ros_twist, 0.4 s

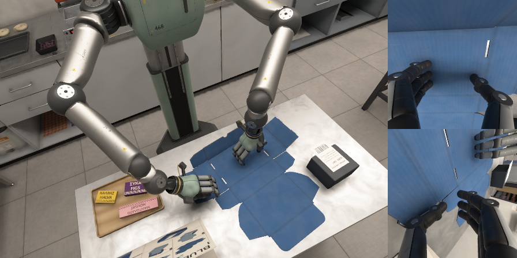R 662 -136 53, 20 68 -70, 12 70 71, 20, tips 0 -19 145, 23 18 147, 0 18 147, -23 18 147. L 582 89 20, 2 -1 -100, 0 100 -1, 74, tips 0 44 144, 23 -48 146, 0 -47 146, -23 -47 146. Base. Camera 962 -247 867, -58 18 -80, 43 90 -11

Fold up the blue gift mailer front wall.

right_twist: {linear: {x: 0.002, y: 0.003, z: 0.001}, angular: {x: 0.00, y: 0.00, z: 0.00}}
right_gripper: {position: 0.020}
right_thumb: {thumb_x: 0.000, thumb_y: 0.000, thumb_z: 0.000}
right_index: {index_x: 0.000, index_y: 0.000, index_z: 0.000}
right_middle: {middle_x: 0.000, middle_y: 0.000, middle_z: 0.000}
right_ring: {ring_x: 0.000, ring_y: 0.000, ring_z: 0.000}
left_twist: {linear: {x: 0.000, y: 0.000, z: 0.015}, angular: {x: 0.00, y: 0.00, z: 0.00}}
left_gripper: {position: 0.077}
left_thumb: {thumb_x: 0.000, thumb_y: 0.000, thumb_z: 0.000}
left_index: {index_x: 0.000, index_y: 0.000, index_z: 0.000}
left_middle: {middle_x: 0.000, middle_y: 0.000, middle_z: 0.000}
left_ring: {ring_x: 0.000, ring_y: 0.000, ring_z: 0.000}
cmd_vel: {linear: {x: 0.000, y: 0.000}, angular: {z: 0.000}}
